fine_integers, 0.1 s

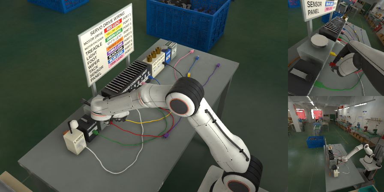R 733 -88 80, 25 1 -97, -1 -100 -1, 2, tips 22 49 176, 24 80 178, 9 64 89, -14 61 80, -31 60 72. Base. Camera 86 589 1095, 40 -62 -67, -85 -53 -1
73261,-8763,8048,-31097,183,-3972,151,2150,4925,17625,2371,8020,17836,944,6391,8923,-1429,6088,7956,-3118,5964,7230,0,0,0

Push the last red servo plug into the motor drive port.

73770,-8848,7418,-31117,265,-4124,0,2517,7024,16922,2625,5938,17041,938,6395,8917,-1492,6093,7967,-3061,5961,7241,5,2,0
